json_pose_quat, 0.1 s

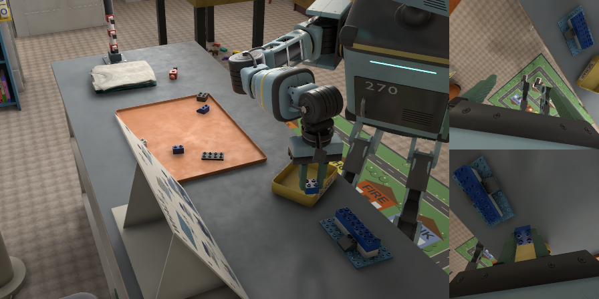R 574 -103 106, 0 0 -100, 58 -82 -1, 30. L 428 204 235, 0 0 -100, 0 -100 0, 110. Base. Camera 1453 130 780, -74 -39 -55, -46 89 0
{"right": {"position": [0.574, -0.103, 0.106], "rotation": [0.002, -0.953, -0.304, 0.002], "gripper": 0.030}, "left": {"position": [0.428, 0.204, 0.235], "rotation": [0.000, -1.000, 0.000, 0.000], "gripper": 0.110}, "base": [0.000, 0.000, 0.000]}

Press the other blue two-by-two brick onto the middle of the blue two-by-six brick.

{"right": {"position": [0.588, -0.043, 0.105], "rotation": [0.005, -0.936, -0.353, -0.001], "gripper": 0.000}}
